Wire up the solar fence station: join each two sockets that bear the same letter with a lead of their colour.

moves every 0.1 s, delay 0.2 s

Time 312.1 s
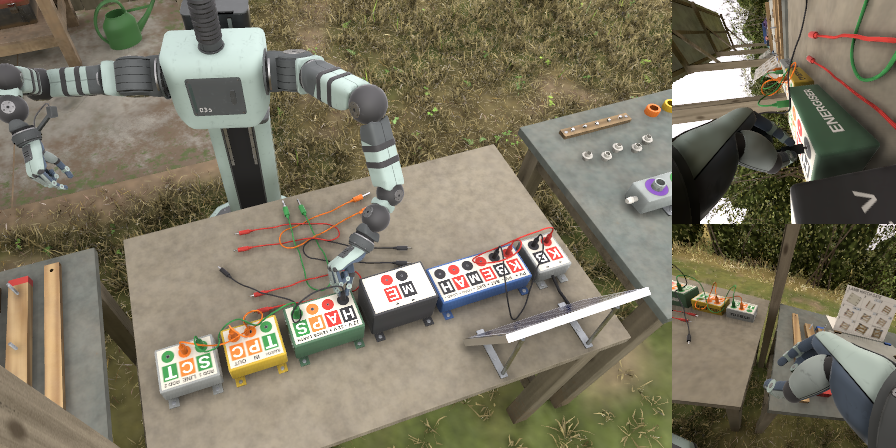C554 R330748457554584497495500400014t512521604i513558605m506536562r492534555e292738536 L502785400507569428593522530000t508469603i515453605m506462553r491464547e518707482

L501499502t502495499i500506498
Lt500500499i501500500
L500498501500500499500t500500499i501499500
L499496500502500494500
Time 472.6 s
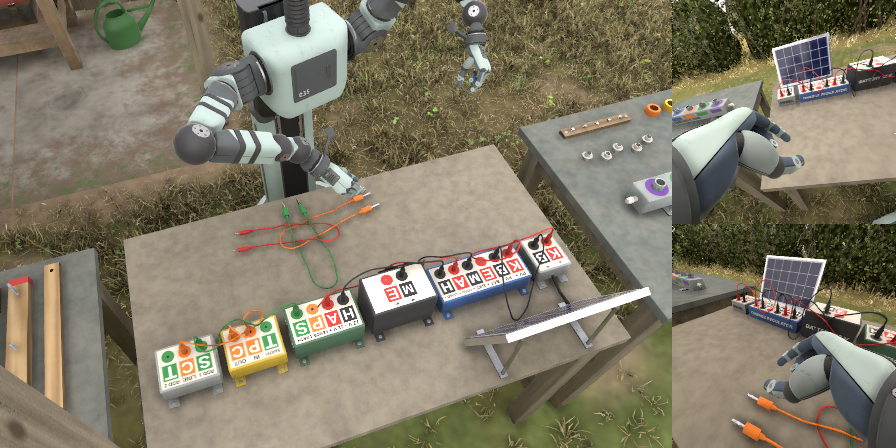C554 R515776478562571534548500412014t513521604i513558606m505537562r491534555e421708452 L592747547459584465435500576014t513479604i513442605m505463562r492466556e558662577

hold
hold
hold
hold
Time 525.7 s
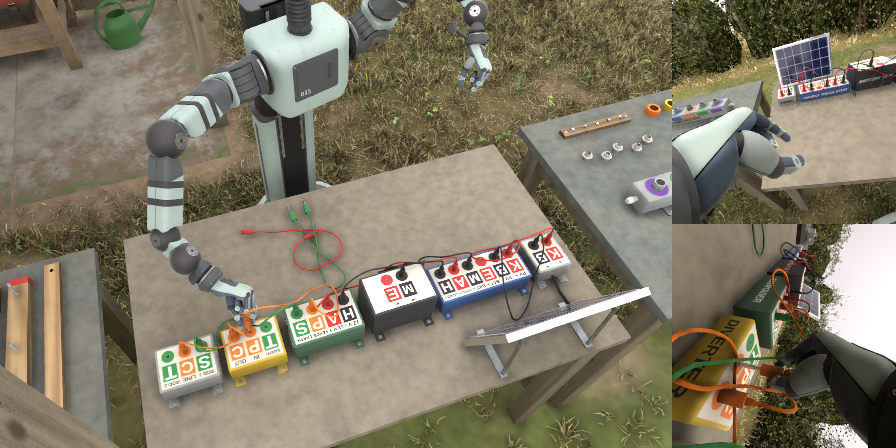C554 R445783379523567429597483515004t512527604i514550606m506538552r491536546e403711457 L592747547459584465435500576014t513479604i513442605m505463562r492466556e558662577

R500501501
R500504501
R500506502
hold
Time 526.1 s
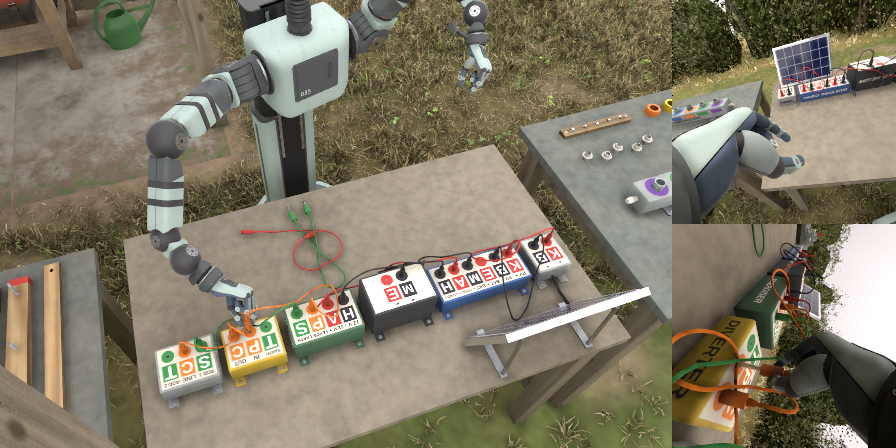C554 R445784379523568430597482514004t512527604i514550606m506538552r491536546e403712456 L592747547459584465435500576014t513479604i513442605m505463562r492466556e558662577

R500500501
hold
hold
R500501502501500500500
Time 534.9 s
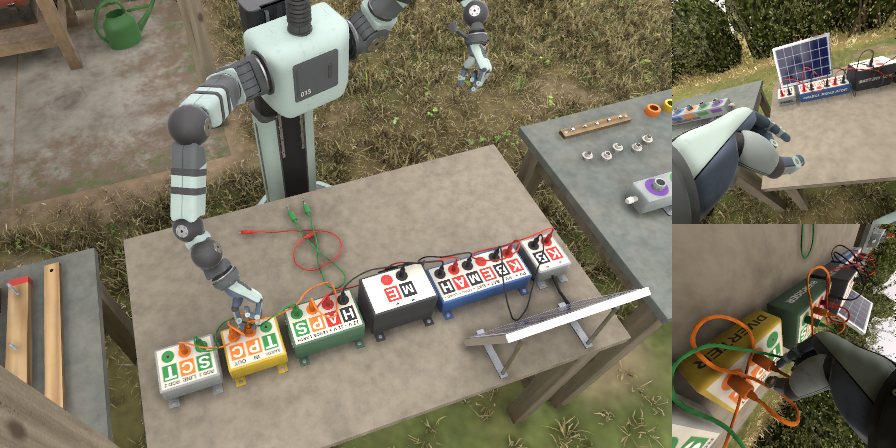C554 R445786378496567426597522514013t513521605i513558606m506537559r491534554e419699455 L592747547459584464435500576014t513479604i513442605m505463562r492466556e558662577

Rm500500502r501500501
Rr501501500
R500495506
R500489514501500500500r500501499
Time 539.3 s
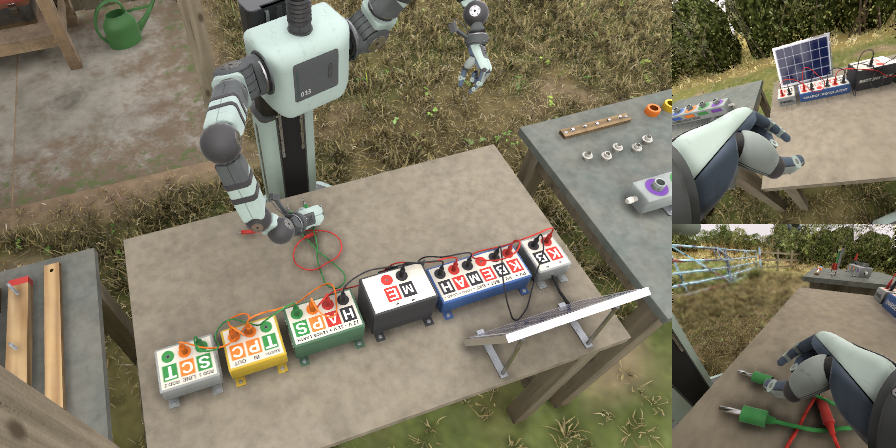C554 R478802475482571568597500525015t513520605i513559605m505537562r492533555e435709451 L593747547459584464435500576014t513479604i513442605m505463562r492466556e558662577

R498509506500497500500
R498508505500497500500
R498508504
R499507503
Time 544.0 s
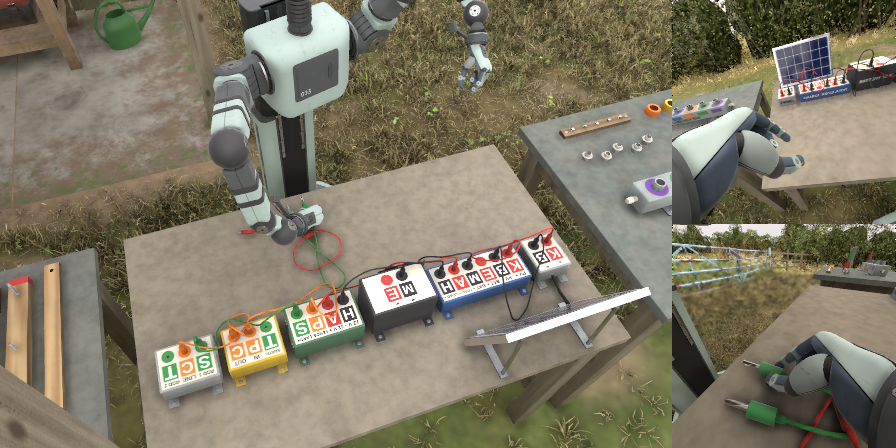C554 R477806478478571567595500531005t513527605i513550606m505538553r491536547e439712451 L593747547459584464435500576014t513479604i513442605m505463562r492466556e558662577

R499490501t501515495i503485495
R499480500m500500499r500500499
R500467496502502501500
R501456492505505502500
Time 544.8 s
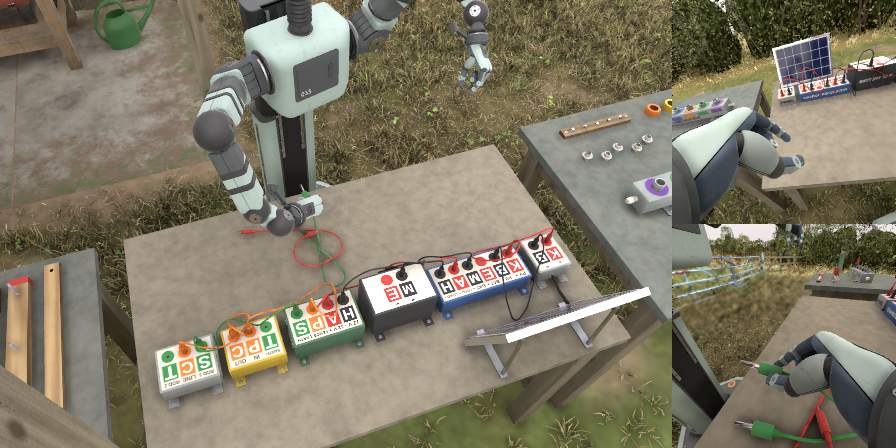C554 R478785474483564575597500522004t513527605i515550607m505538553r491536547e426699454 L593747548459584464435500576014t513479604i513442605m505463562r492466556e558662577

R504452479513513501500t503518494i503481493
R505452480513512500500t503521492i504479491
R504452480513512500500t503523491i502476489
R504451480513512500500t505525490i498474487
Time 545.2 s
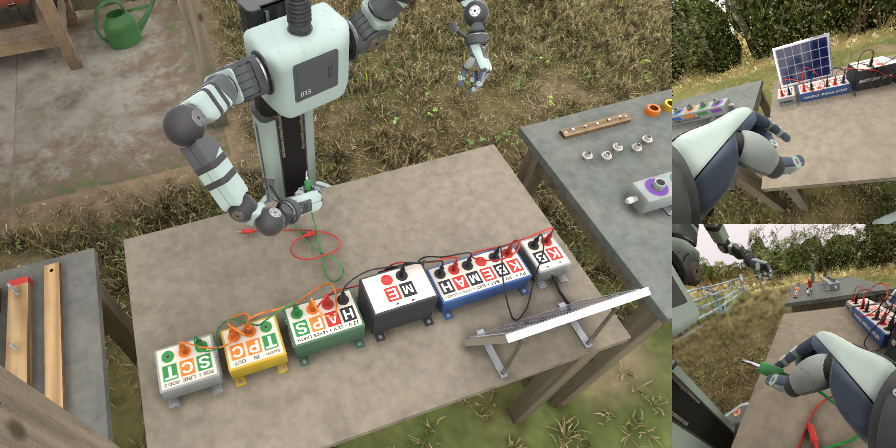C554 R481763465497548588600500504004t513527605i519549607m505538552r491536547e410701457 L593747547459584465435500576014t513479604i513442605m505463562r492466556e558662577

R504452481512511500500t507528488i503472486
R505452482512511499500
R505451482511511498500t506528488i505473487
R505451482511511498500t504521492i504479491
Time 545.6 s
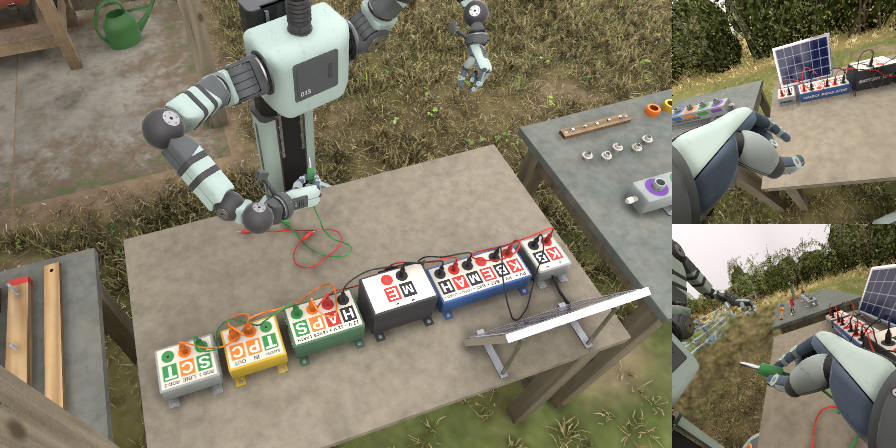C554 R483742456513531594599500486004t513527605i514549606m505538552r491536547e399706460 L592747547459584465435500576014t513479604i513442605m505463562r492466556e558662577

R505451482511510498500t502514495i502486495
R504452483510510497500t501517494i503483494
R504451484510510497500t500520493i503481492
R504450485510510497500t500522492i504478491
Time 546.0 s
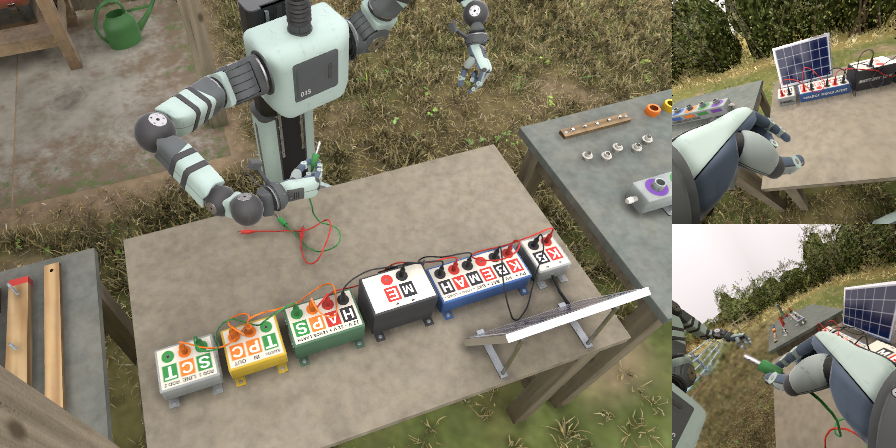C554 R485720448528515595596500471004t516527605i513550606m505538552r491536547e396710461 L592747547459584465435500576014t513479604i513442605m505463562r492466556e558662577

R504449487509509496500t501524490i503475488
R504449489508509496500t503526489i501472486
R503448491508509496500t505527488
R502448493508509495500
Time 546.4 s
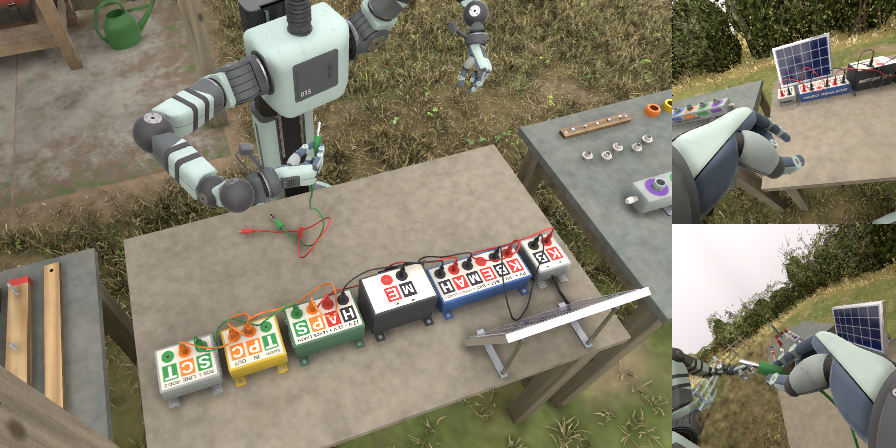C554 R487698441542500591591500458003t514528605i514550606m505538552r491536547e395709461 L592747547459584465435500576014t513479604i513442605m505463562r492466556e558662577

R501448496508509495500t503521492i504479491
R501447498507508496500t500514496i502485495
R501447500507508496500
R500448502506508496500t499515495i503484494
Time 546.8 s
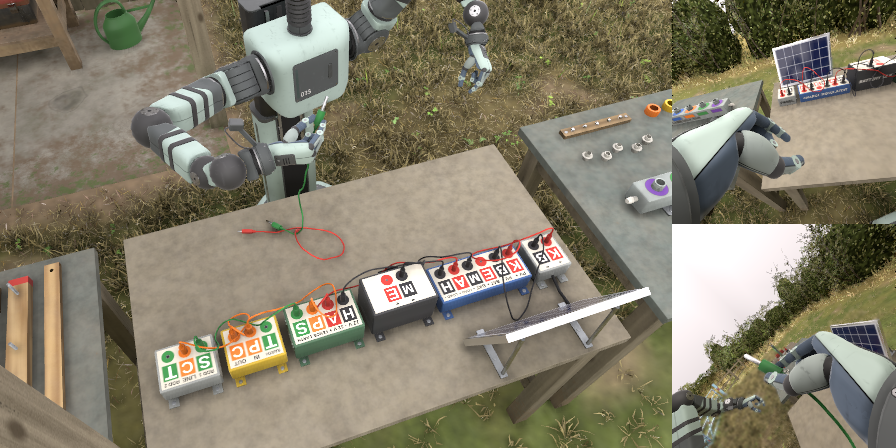C554 R488675438553486584584500446003t517528605i513550606m505538552r491536547e395705463 L592747547459584465435500576014t513479604i513442605m505463562r492466556e558662577

R499452502506507496500t500518493i504481492
R500457502505506496500t500521492i504478491
R500467502504505497500t501523491i501476489
R500475502503504497500t505525489i498474487
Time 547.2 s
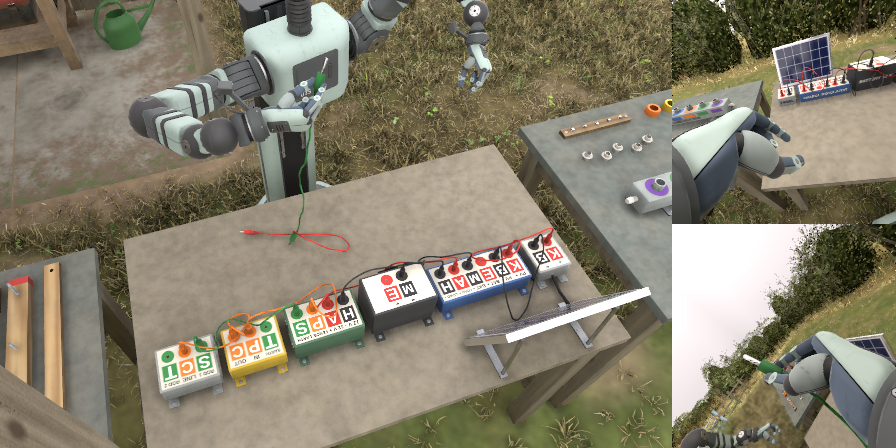C554 R488653437560475576578500438004t515527605i520549607m505538552r491536547e396699465 L592747547459584464435500576014t513479604i513442605m505463562r492466556e558662577

R499486502t507523491i502476489
Rt506516495i502484494
Rt503515495i502486495
Rt501515495
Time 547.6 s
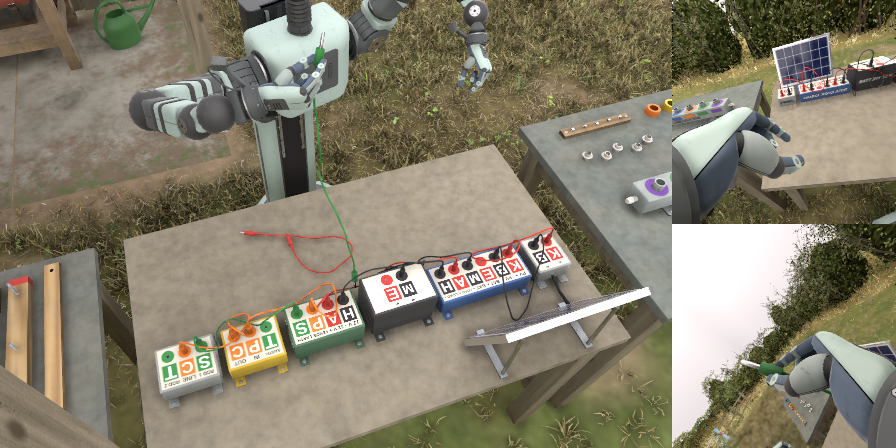C554 R489644438562470572576500435004t515527605i513549606m505538552r491536547e396696465 L593747547459584465435500576014t513479604i513442605m505463562r492466556e558662577

Rt500515495
hold
hold
R500500502
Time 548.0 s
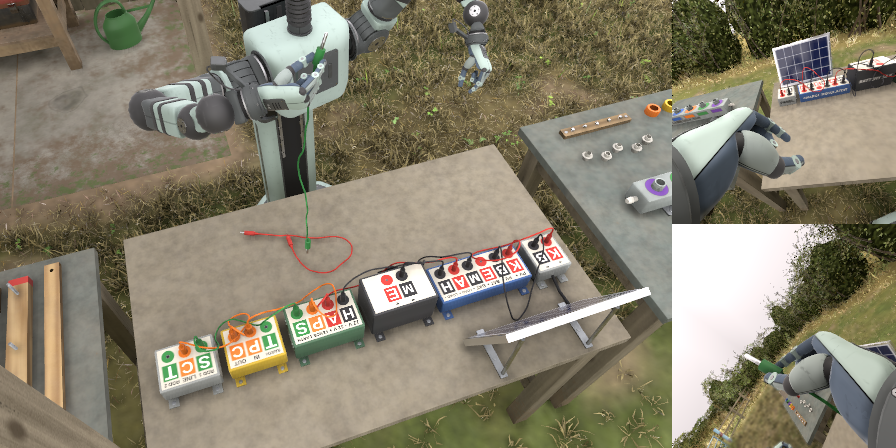C554 R488645437562470572576500435004t516527605i513550606m505538552r491536547e396697465 L592747547459584465435500576014t513479604i513442605m505463562r492466556e558662577

hold
hold
hold
Rt499514495
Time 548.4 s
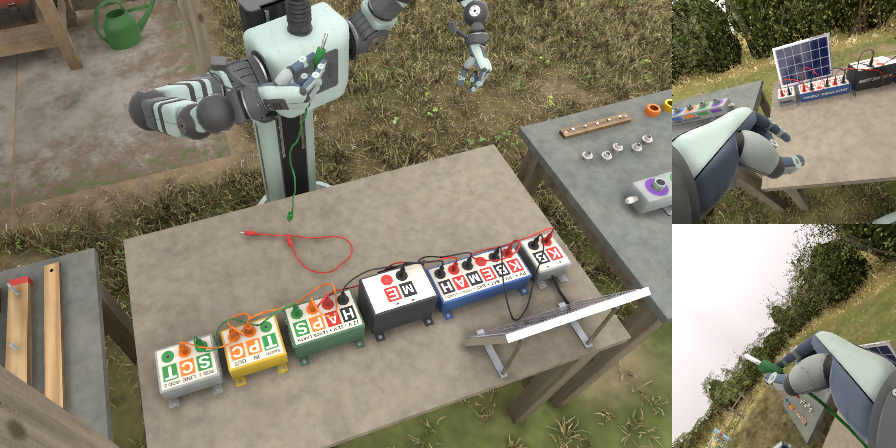C554 R489645438562470572576500435004t516527605i513550606m505538552r491536547e396697465 L593747547459584465435500576014t513479604i513442605m505463562r492466556e558662577

hold
hold
hold
hold
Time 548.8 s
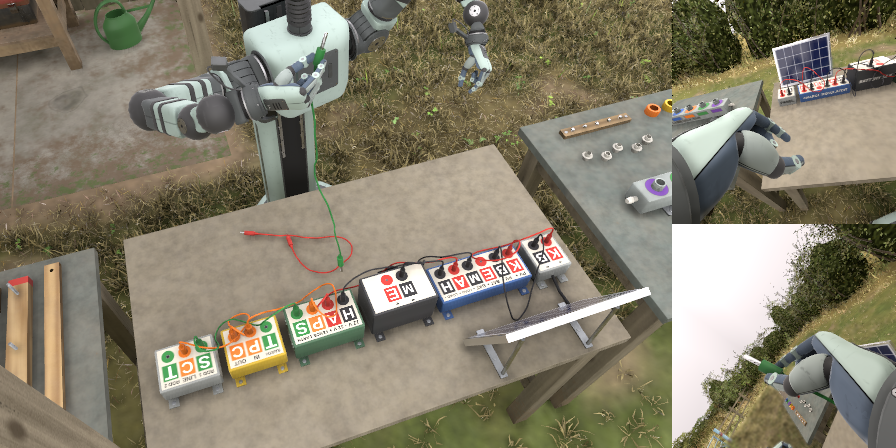C554 R489645438562470572576500435004t515527605i513550606m505538552r491536547e396697465 L593747547459584465435500576014t513479604i513442605m505463562r492466556e558662577

hold
hold
hold
hold
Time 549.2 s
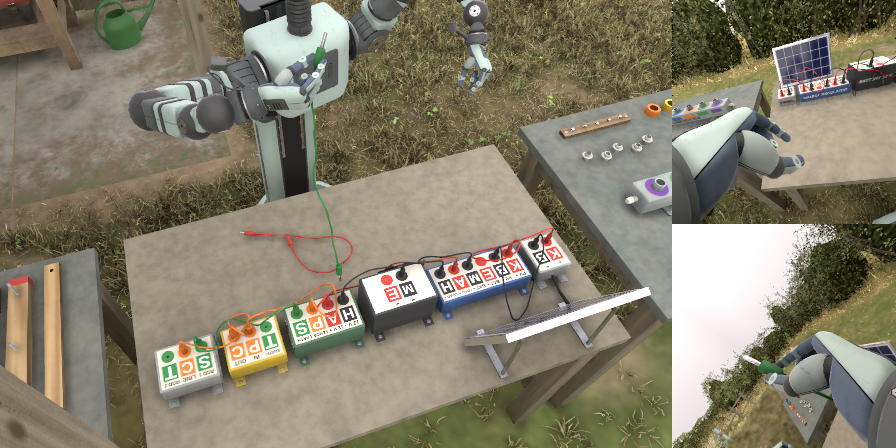C554 R489645438562470572576500435004t515527605i513550606m505538552r491536547e396697465 L593747547459584465435500576014t513479604i513442605m505463562r492466556e558662577

hold
hold
Rt499515496i503485495
hold
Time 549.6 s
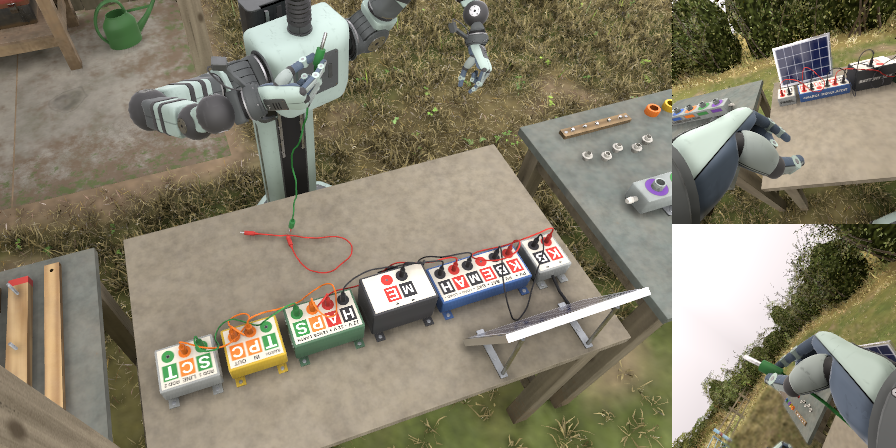C554 R489645438562470572576500435004t515527605i513550606m505538552r491536547e396697465 L593747547459584465435500576014t513479604i513442605m505463562r492466556e558662577

hold
hold
hold
hold
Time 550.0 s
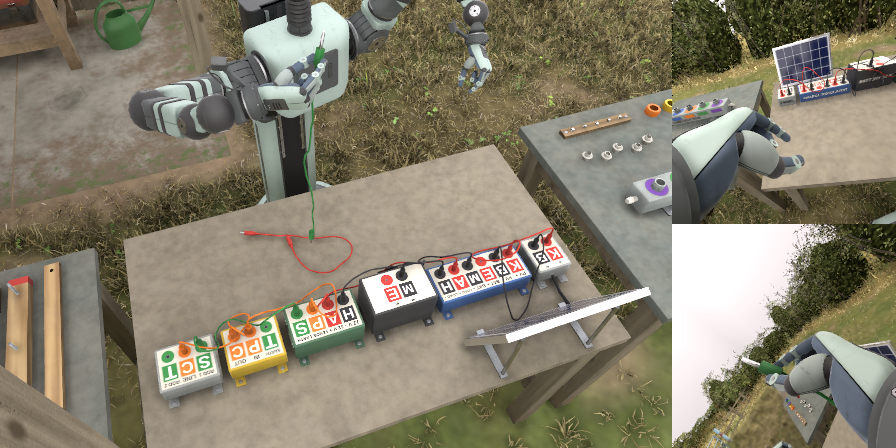C554 R489645438562470572576500435004t513527605i514550607m505538552r491536547e396697465 L593747547459584465435500576014t513479604i513442605m505463562r492466556e558662577

hold
Rt503514495
hold
hold
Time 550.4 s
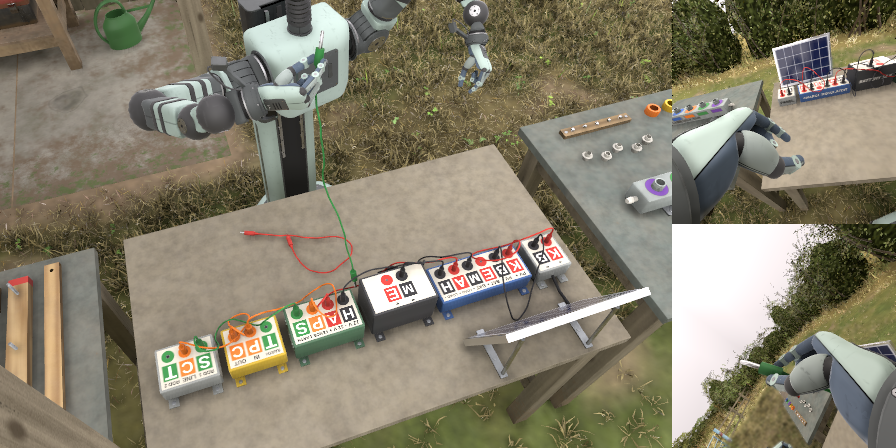C554 R489645438562470572576500435004t512527605i515550607m505538552r491536547e396697465 L593747547459584465435500576014t513479604i513442605m505463562r492466556e558662577

hold
hold
hold
hold
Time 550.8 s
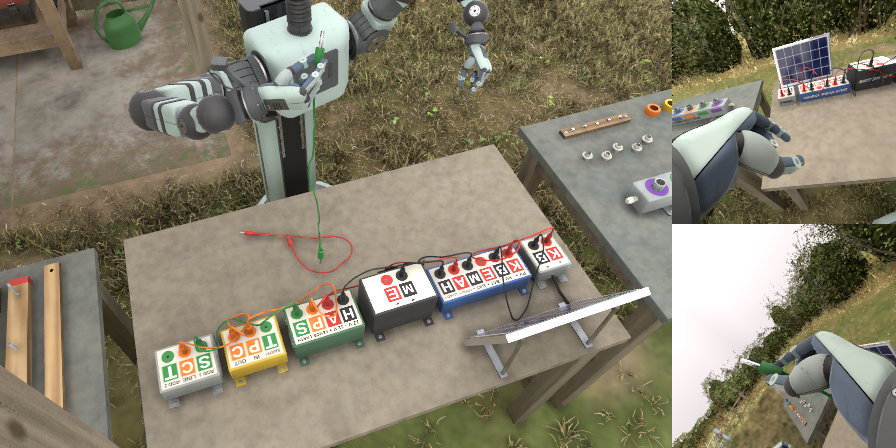C554 R489645438562470572576500435004t513527605i515550607m505538552r491536547e396697465 L593747547459584465435500576014t513479604i513442605m505463562r492466556e558662577

hold
hold
hold
hold
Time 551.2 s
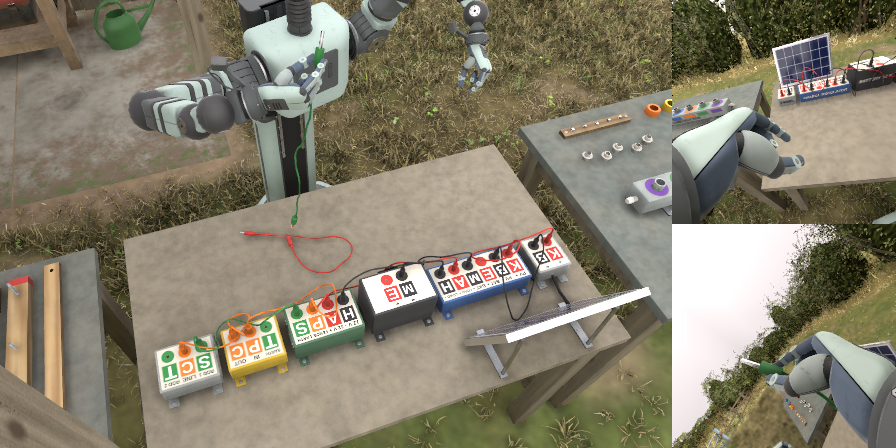C554 R489645438562470572576500435004t513527605i515550607m505538552r491536547e396697465 L593747547459584465435500576014t513479604i513442605m505463562r492466556e558662577

Rt503515495 B500498500
B498491500
B494479499
B491466499
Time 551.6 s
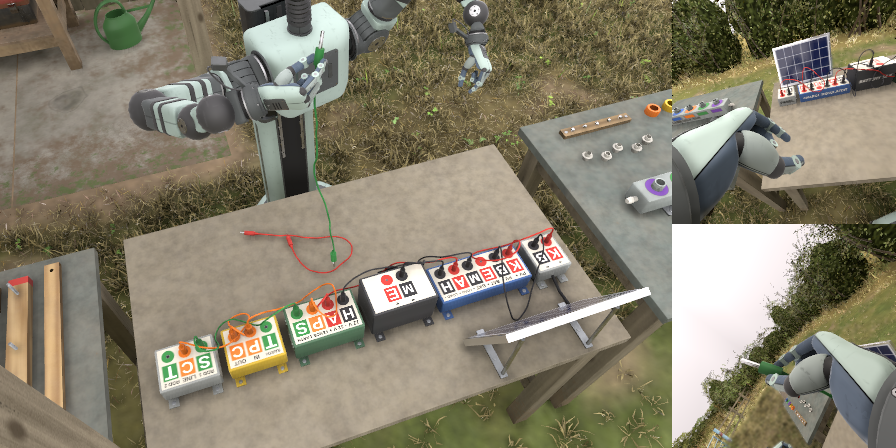C554 R489645438562470572576500435004t514527605i515550607m505538552r491536547e395697465 L592747547459584464435500576014t513479604i513442605m505463562r492466556e557662576

R490499499 B488455499
B486447498
B485443498
B485443498
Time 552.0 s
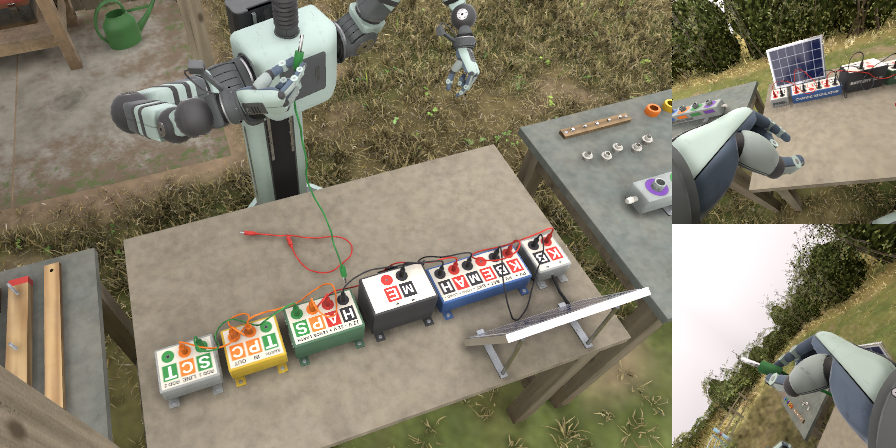C554 R473645432563470572575500434004t514527605i515550607m505538552r491536547e376697459 L577747542459584465435500576014t513479604i513442605m505463562r492466556e538661570

B486445499
B487451499
B490460499
B493472499
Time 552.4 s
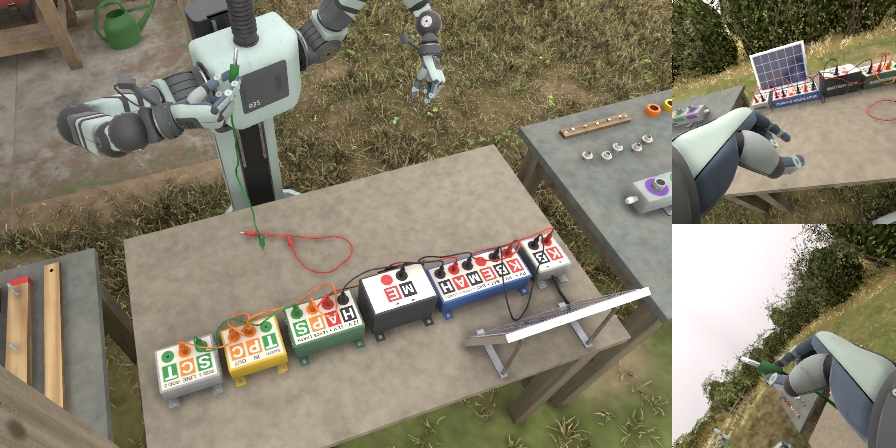C554 R448645424563470572575500434004t515527605i515550607m505538552r491536547e353696451 L552747532459584465436500576014t513479604i513442605m505463562r492466556e516662562

B496485499
hold
hold
hold
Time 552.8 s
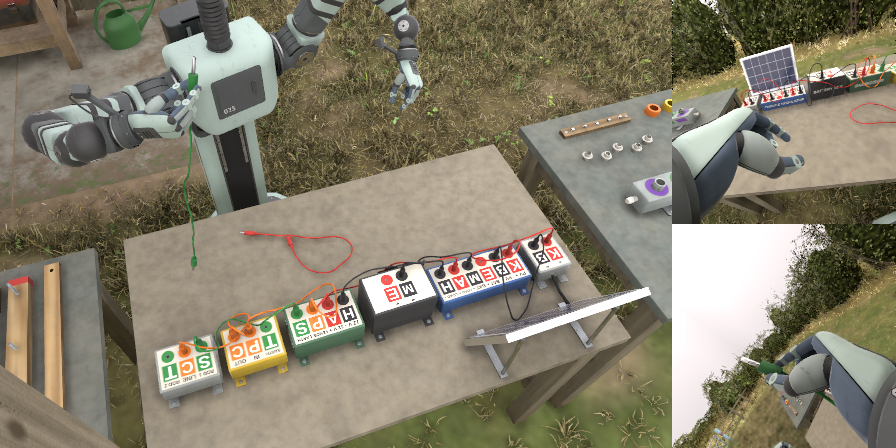C554 R436645420563470571575500434004t515527605i515550607m505538552r491536547e346696449 L541747528459584465436500577014t513479604i513442605m505463562r492466556e509662559

Rt503514495
hold
hold
hold
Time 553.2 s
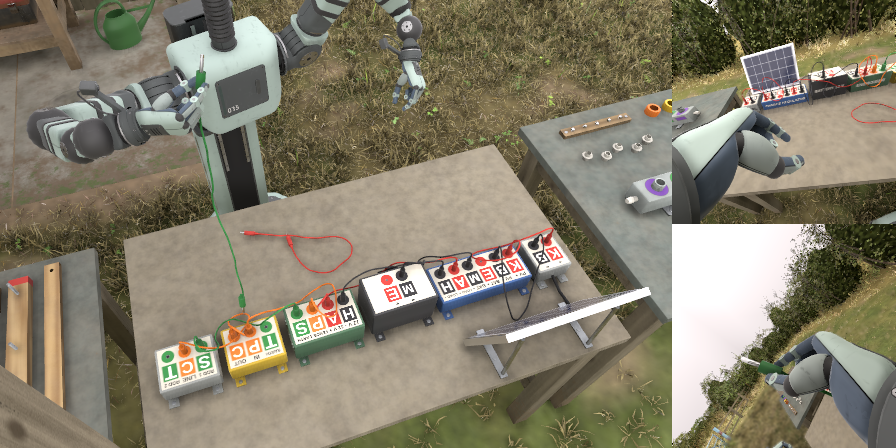C554 R438645421563470572575500434004t515527605i515550607m505538552r491536547e346697449 L543747529458584465436500577014t513479604i513442605m505463562r492466556e508662559

hold
hold
hold
hold
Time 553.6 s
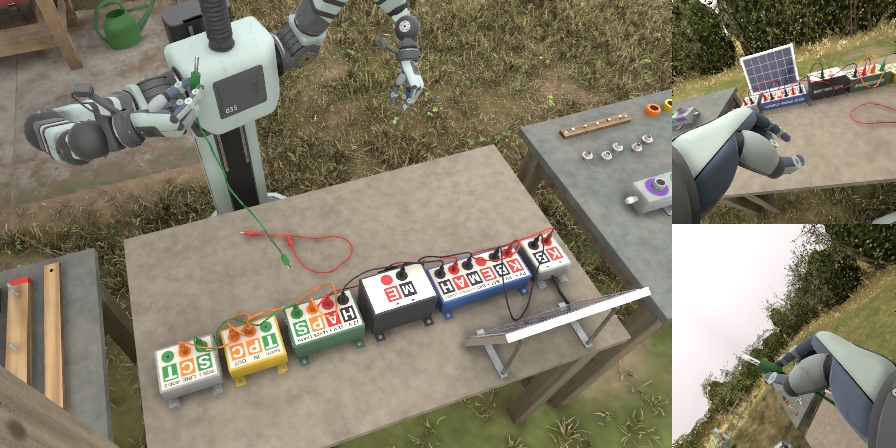C554 R438645420563470572575500434004t516528605i514550607m505538552r491536547e345697449 L543747529459584465436500577014t513479604i513442605m505463562r492466556e508662559

Rt500514496i501484494
hold
hold
hold
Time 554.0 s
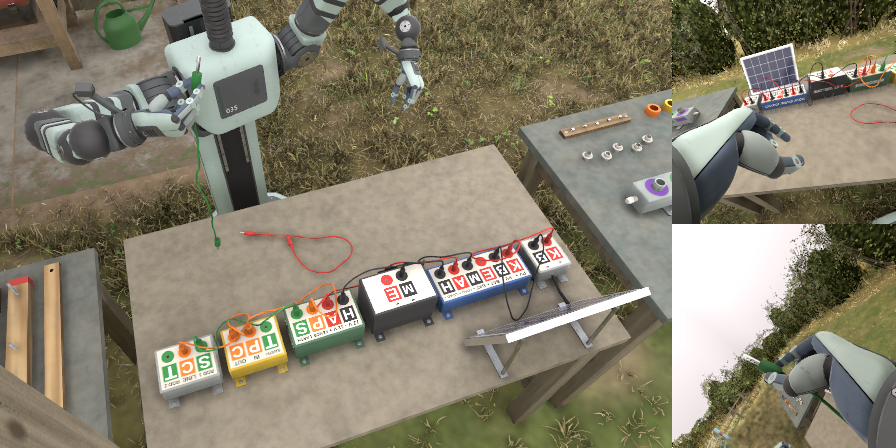C554 R438645420563470572575500434004t517527605i513550606m505538552r491536547e345696449 L543747529459584465436500577014t513479604i513442605m505463562r492466556e508662559

hold
hold
hold
Rt499514496
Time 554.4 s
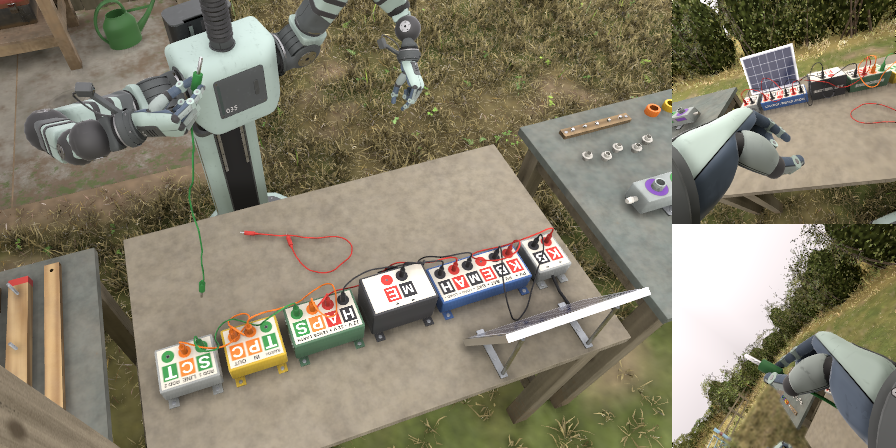C554 R438645420563470572575500434004t517527605i513550606m505538552r491536547e345696449 L543747529459584465436500577014t513479604i513442605m505463562r492466556e508662559

hold
hold
hold
hold
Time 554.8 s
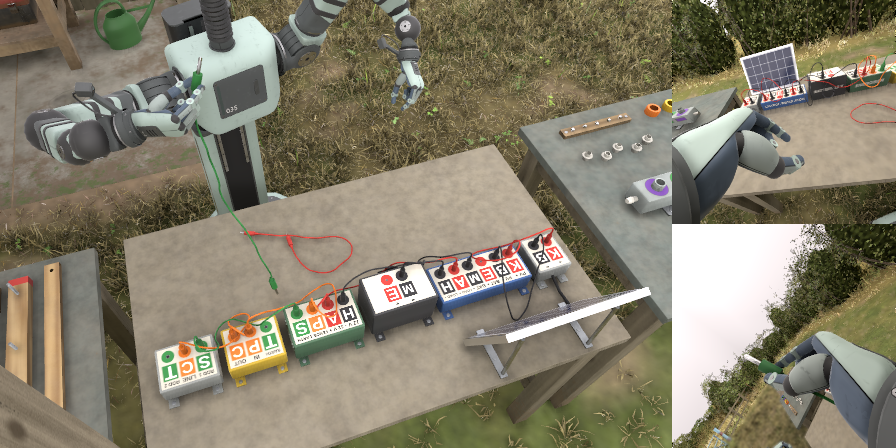C554 R438645420563470572575500434004t516527605i513550606m505538552r491536547e345696449 L543747529459584465436500577014t513479604i513442605m505463562r492466556e508662559

hold
Rt499515495
hold
hold
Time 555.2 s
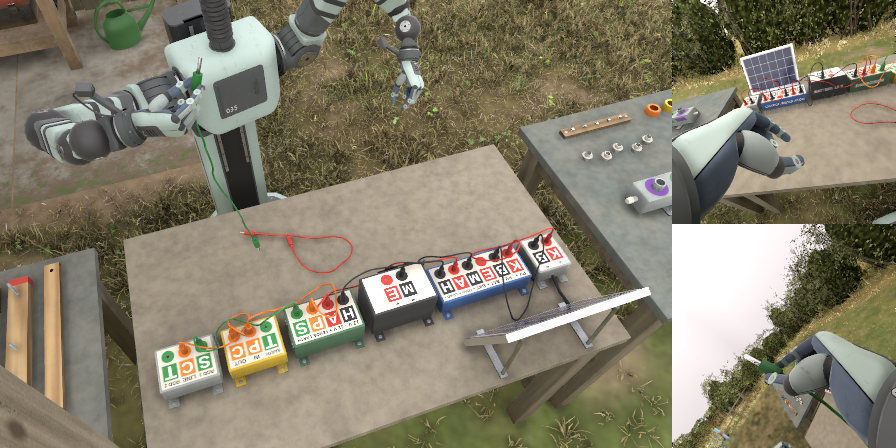C554 R438645420563470572575500434004t516527605i513550606m505538552r491536547e345697449 L543747529459584465436500577014t513479604i513442605m505463562r492466556e508662559

hold
hold
hold
hold
